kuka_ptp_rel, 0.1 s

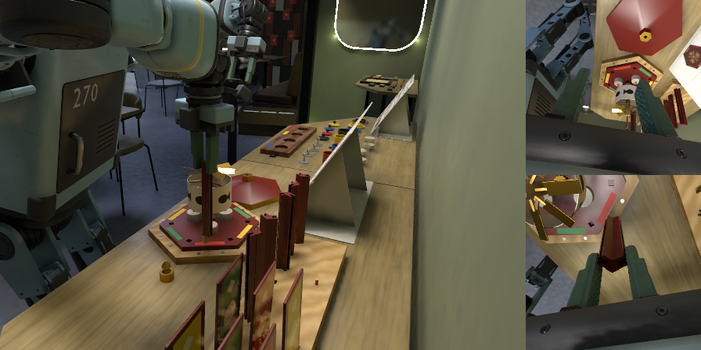R joints 119 36 -108 122 97 -77 27, 368 -136 216, 0 -1 -100, 82 -57 1, 27. L joints 128 78 -103 110 -57 93 -74, 357 353 320, -13 -40 -91, 95 -32 1, 50. Torso joints 496. Base. Camera 532 -796 468, -7 93 -37, 99 9 4

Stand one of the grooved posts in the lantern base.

R: PTP_REL {A1 -0.11, A2 -0.94, A3 0.36, A4 1.51, A5 -0.42, A6 -0.18, A7 -2.04}
R: GRIP(0.2)
